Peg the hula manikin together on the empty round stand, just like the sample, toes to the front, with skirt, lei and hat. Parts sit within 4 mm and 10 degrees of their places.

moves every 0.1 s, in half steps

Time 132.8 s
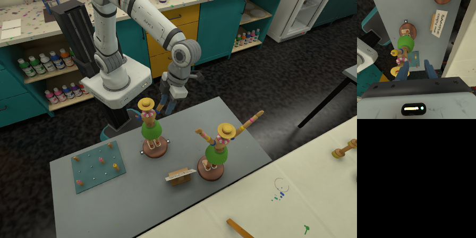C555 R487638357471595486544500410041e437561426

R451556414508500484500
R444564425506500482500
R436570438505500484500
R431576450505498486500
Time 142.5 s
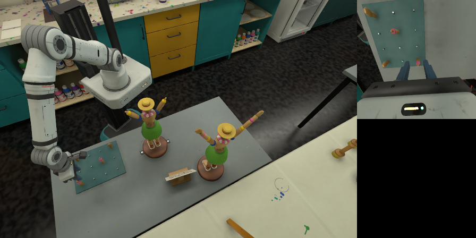C555 R386710316502600502545501411037e396584381

R454554470495500507500
R476528483
R493508495
hold
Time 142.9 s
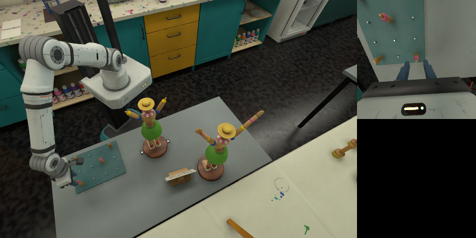C555 R382715313500600500545500411037e393590376

R500500500
R500504500
R498524501
R498546501
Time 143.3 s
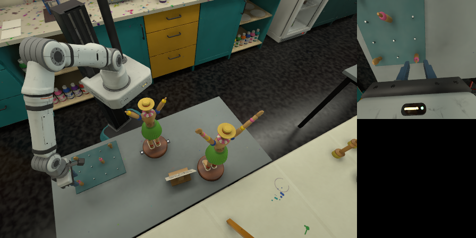C555 R381717313500600500545500411037e393591376

R498554501
R500550500497500500500
R500544500
R498538501
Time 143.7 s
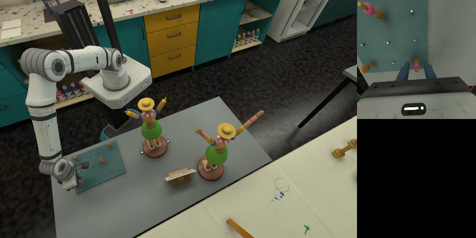C555 R381729313500600499545499411037e392597371

R500520500
R500506500
hold
hold
R500500500500500500463
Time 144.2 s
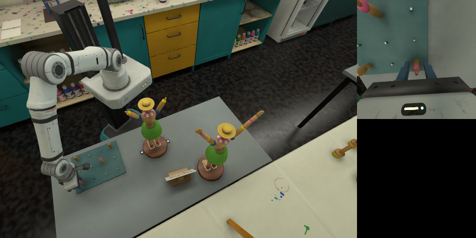C555 R381731313500600499545499411037e392599370

hold
hold
hold
hold
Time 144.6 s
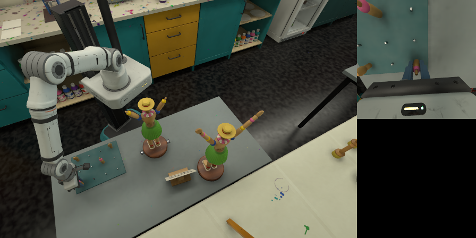C555 R381731313500600499545499411016e392599370

hold
R501488502
R504468502500500503500
R521446504498498507500
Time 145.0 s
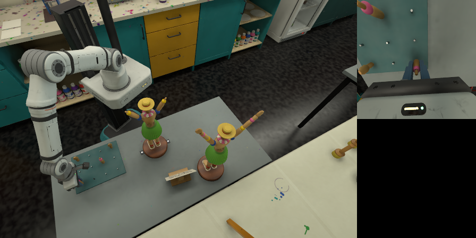C555 R381728313499600499545499411016e393597371

R547432509496500508500
R568422513496500511500
R581418516496500511500
R588420518496500511500
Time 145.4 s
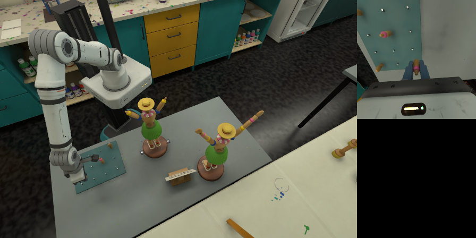C555 R395712316492600495545499411016e404584380

R589420517496500511500
R591420515496500511500
R592422517496500511500
R592422520496500511500
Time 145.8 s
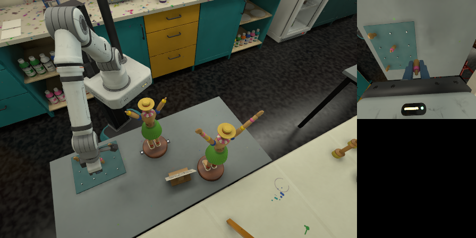C555 R415694319483598491545500411016e416574392

R590422521496500511500
R590424521496500511500
R590424521496500511500
R591424523496500511500
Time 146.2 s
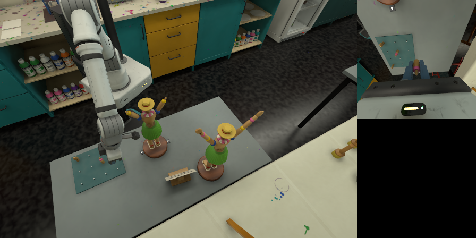C555 R435677324475596488545500411016e425567403

R589424527496500511500
R589424529496500511500
R587424533496498511500
R586424539496500511500
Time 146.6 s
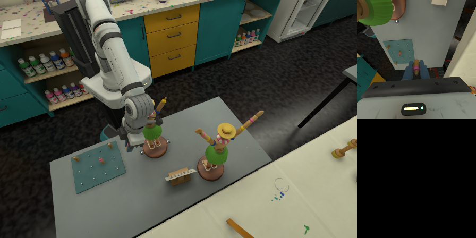C555 R454660331467593484546501411016e432565412

R584424543494500512500
R582428550494500512500
R578430558494500512500
R571434569496500511500
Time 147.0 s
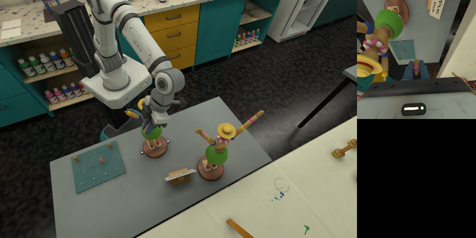C555 R473644342459589480545501411016e438563419

R564438582496500511500
R551446595496500511500
R534456605496500511500
R519470602496500508500
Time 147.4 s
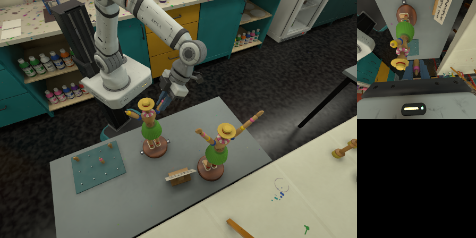C555 R483633359453585477545501411016e440561430

R506482589499500506500
R498492560501502504500
R497500525
hold
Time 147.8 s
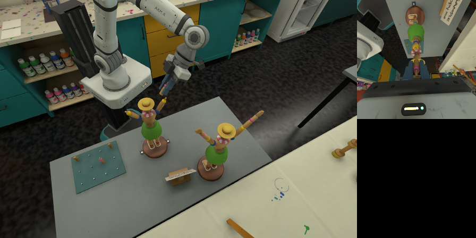C555 R485630375449583476545501411016e437558436

hold
R500500500
R505506503499498498500
R516516508
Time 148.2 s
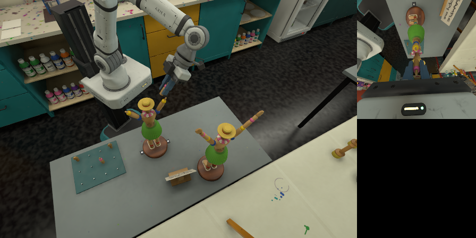C555 R485631375450583476545501411016e438559436

R523524513
R523526513
R515522509500500497500
R505516503
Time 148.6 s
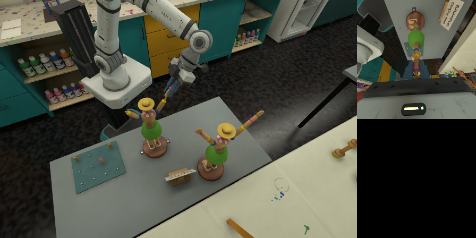C555 R489635378450583475546501411016e441560435

R497512500
R493512498
R492512496
R492512496
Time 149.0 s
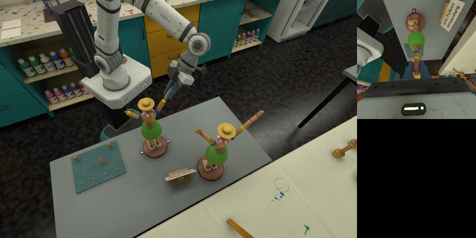C555 R489639377451583475546501411016e441560435

R492510496
R495508497
R496506498
hold
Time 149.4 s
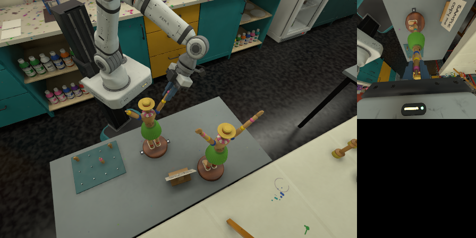C555 R487640377451583475546501411016e441560435

hold
hold
R500500500500500500521
hold
hold
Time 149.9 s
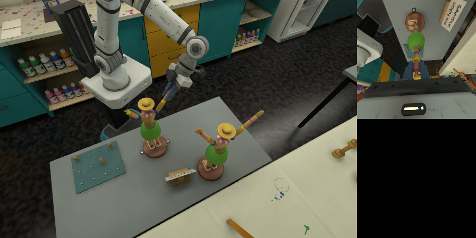C555 R487641377451583475546501411016e441560435

hold
hold
hold
R508484504
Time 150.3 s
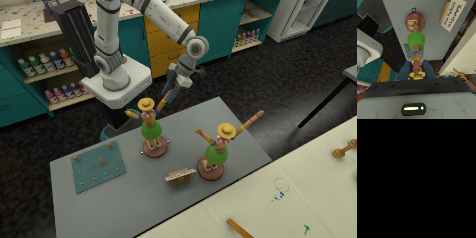C555 R487641377451583475546501411037e441560435

R523460513
R533442520
R533438523502500496500
R505450526504500492500
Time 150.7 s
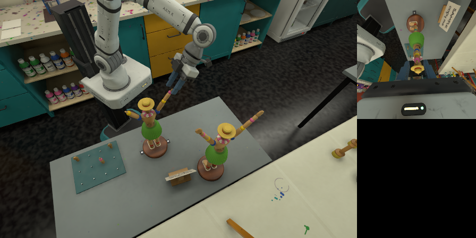C555 R493630380452584476546501411037e441560436

R461468535507500487500
R423492538509500483500
R399516533510500480500
R393536523511500481500
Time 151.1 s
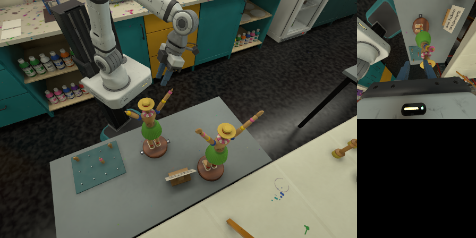C555 R479628388463591481546500411037e423554444

R393546513509502483500
R396556503508502484500
R399564495509500485500
R406570487509500485500
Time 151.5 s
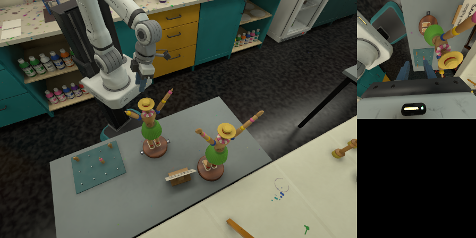C555 R457640388474596487546500411037e407552454

R412574478507502487500
R417578471506500488500
R423582464506500488500
R428584457504500489500
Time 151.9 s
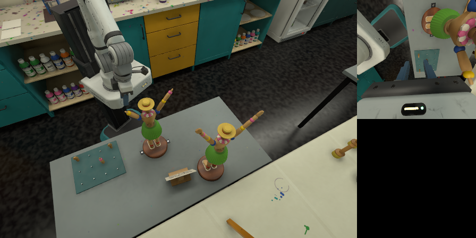C555 R438657383484598493546501411037e406552455

R433586451504500489500
R437586445504500489500
R439588441504500492500
R444590438502500493500
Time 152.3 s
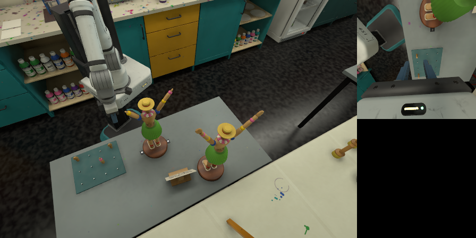C555 R424676371492600497545500411037e411553438

R447590435502500493500
R448588434502500493500
R450588433503500495500
R449588431502500496500
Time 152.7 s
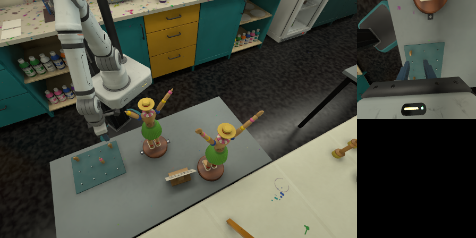C555 R412696358498600499545500411037e410561412

R447588429502500496500
R451580437500500497500
R457566448
R470542465
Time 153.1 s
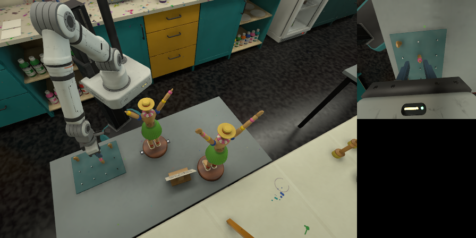C555 R402711346500600501545500411037e404574391

R488518484
R499504496
hold
hold
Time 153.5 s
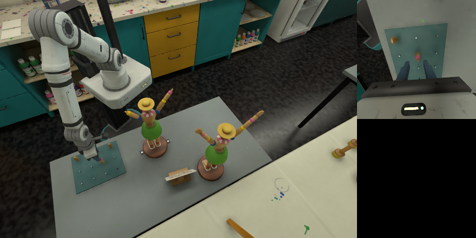C555 R400715343500600500545500411037e403576389

hold
R503524498
R505548496499500498500
R505556496
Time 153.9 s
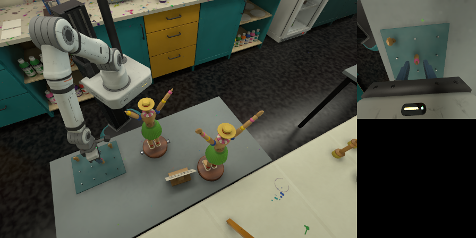C555 R400722342500600500545500411037e403579385

R502550499
R500544500
R500536500
R500520500
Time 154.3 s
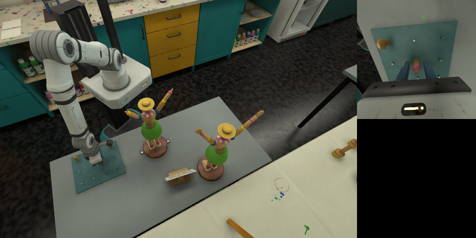C555 R401731342500600500545500411037e403586379

hold
R500500500
hold
R500500500500500500463
hold
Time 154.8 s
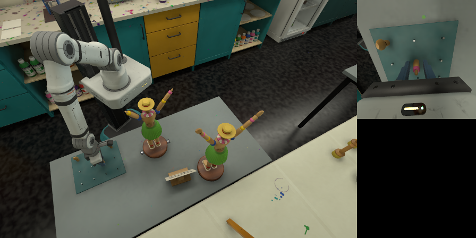C555 R401731342500600499545499411030e403587378

hold
hold
hold
hold
R500496500
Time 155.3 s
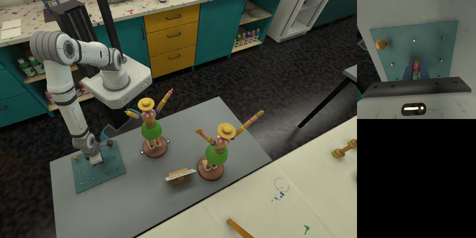C555 R401731342500600499545499411016e403587378

R500474500
R504448502502500499500
R518418506503500495500
R533396510505498491500
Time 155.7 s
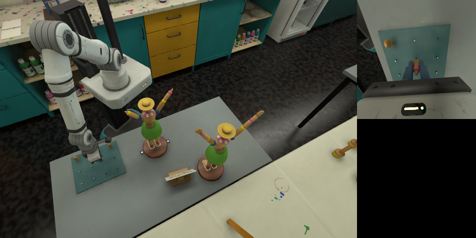C555 R401723342501600500545499411016e404579385

R545386516507498487500
R554386517509500483500
R558386516510500480500
R559386514511500479500
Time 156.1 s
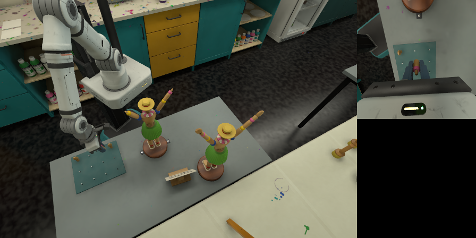C555 R413695346513599506546499411016e407566402

R561384516514498476500
R559384514515498473500
R559382514516500472500
R557380514516500472500
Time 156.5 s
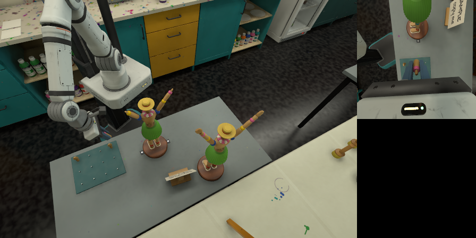C555 R426670349531594515546500411016e408560415

R555380513515500470500
R553382512513500472500
R544398511513500477500
R533422510510498484500
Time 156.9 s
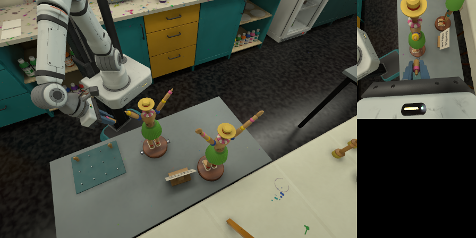C555 R437645352547585524546499411016e408557423

R519456505505500491500
R506484501502500496500
hold
R499502498
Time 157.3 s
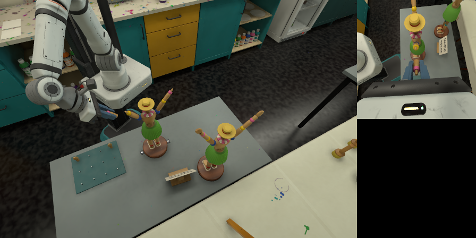C555 R439640353551582526547500412016e408557424

hold
hold
R513492507499502498500
R527486515
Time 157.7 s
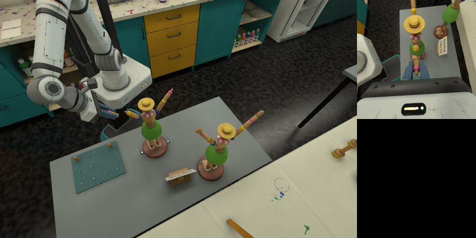C555 R440639353551582526546499411016e408556424

R532484518
R530486515
R520494510
R513502507
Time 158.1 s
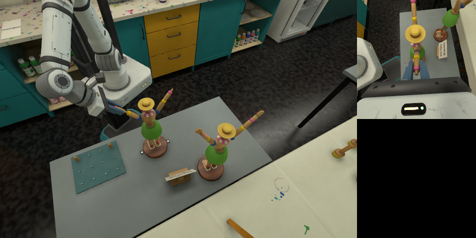C555 R446637357551582525546499411016e409555428

R508508504
R505512503
R507512505
R508512504
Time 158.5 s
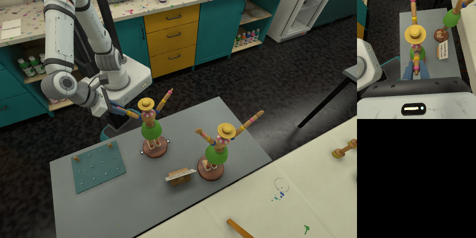C555 R448639358551582526546499411016e410555428

R507510502
R504506502
R501504502
R501502502
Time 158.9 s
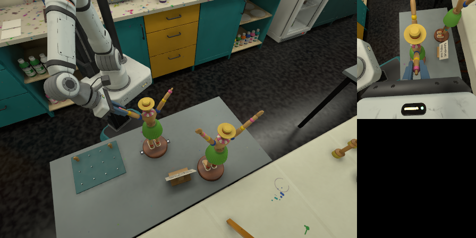C555 R449641358552582526546499411016e410555428

hold
hold
R500500500498500501519
hold
hold
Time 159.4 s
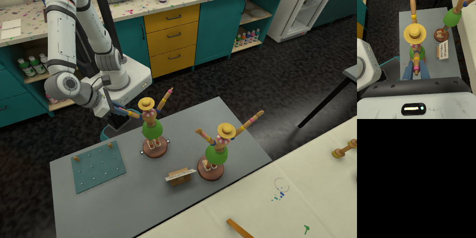C555 R449641358551582525546499411017e410555428

hold
hold
hold
R497496500
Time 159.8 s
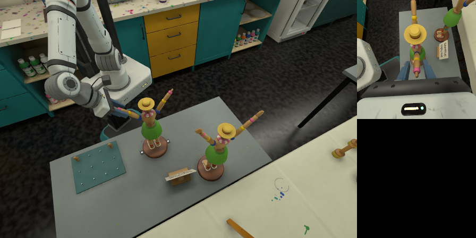C555 R449641358551582525546499411035e410555428

R484474492
R469452483
R461452482
R459470484
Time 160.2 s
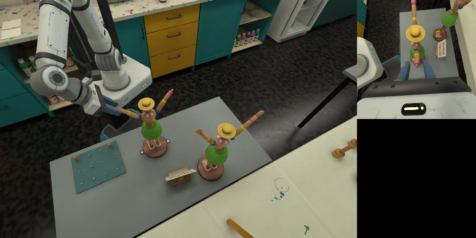C555 R443633356551582525546498411035e409555429

R449514487498500507500
R437558488493500513500
R427586488491500517500
R423596489492500519500
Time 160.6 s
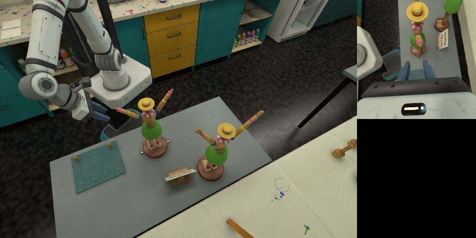C555 R430643353544587521546498411035e407556426

R420600489492500519500
R420600489490500520500
R421598490490500520500
R421598490490500520500
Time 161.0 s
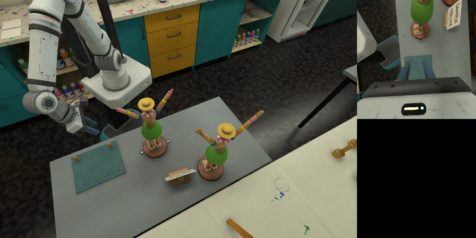C555 R413664350532593516546499411035e403559418

R419598490490502520500
R417598488489502521500
R417596488489500521500
R419596490490500520500
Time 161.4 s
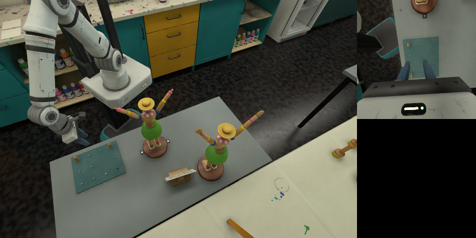C555 R395686348518598509546500411035e398563408

R417594488491500517500
R417594488491500517500
R419594490492500516500
R421592490494500515500
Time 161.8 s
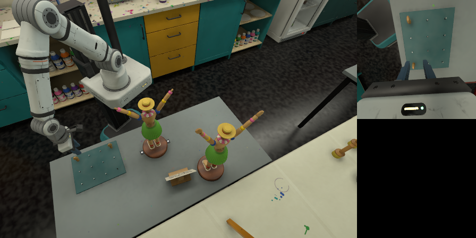C555 R377706346506600503546500411035e390572396

R431578490494500512500
R447560493495500509500
R472532497
R492510499
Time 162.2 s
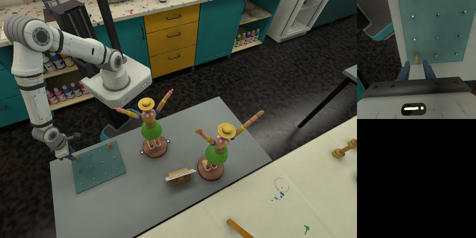C555 R366719344500600500546500411035e383580388

hold
R500500500
R500504500
R500520500
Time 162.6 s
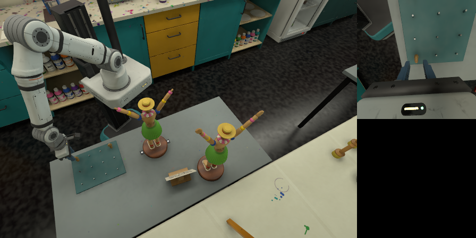C555 R366720344500600500546500411035e383581388

R501538502499500498500
R500546500
R498542501
R500536500
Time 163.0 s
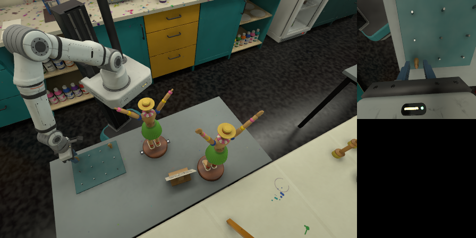C555 R366728344501600500546499411035e380587383

R500530500
R500518500
hold
hold
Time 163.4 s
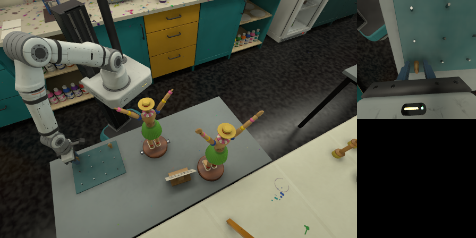C555 R366733344501600499546499411035e379590380

R500500500500500500465
hold
hold
hold
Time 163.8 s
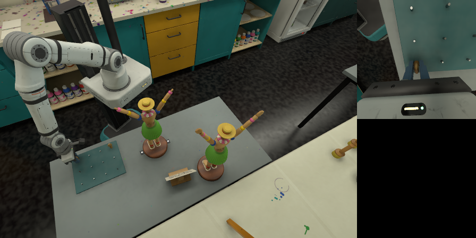C555 R366733344501600499546499411014e379590380

hold
hold
R501496502
R501476502498500501500
R505452503500500503500
